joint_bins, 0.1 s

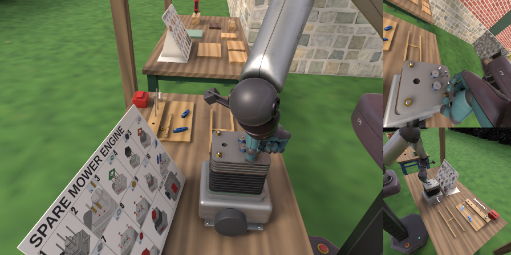R joints 28 55 55 114 123 -85 8, 374 1 218, 0 0 -100, -60 -80 0, 5, tips 18 32 107, 18 62 108, 7 43 68, -9 40 61, -21 39 55. Torso joints 785. Base. Camera 512 459 628, 3 -81 -59, -100 -6 3

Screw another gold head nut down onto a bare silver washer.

128 128 128 128 128 128 128 14 128 128 128 128 128 128 128 128 129 128 128 129 128 128 129 128 128 128 128
